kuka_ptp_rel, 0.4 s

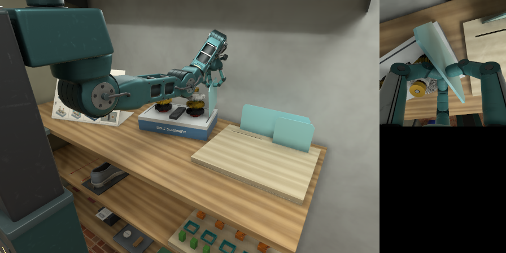R joints 2 74 51 30 -87 140, 733 42 1028, 13 3 -99, -69 -72 -11, 1, tips 0 -6 135, 12 7 136, -6 3 135. Torso joints 557. Base. Camera -215 -488 1366, 73 51 -45, 57 -82 0

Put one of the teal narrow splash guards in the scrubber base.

PTP_REL {A1 0.38, A2 -1.45, A3 1.76, A4 0.80, A5 0.20, A6 0.78}
GRIP(0.0)
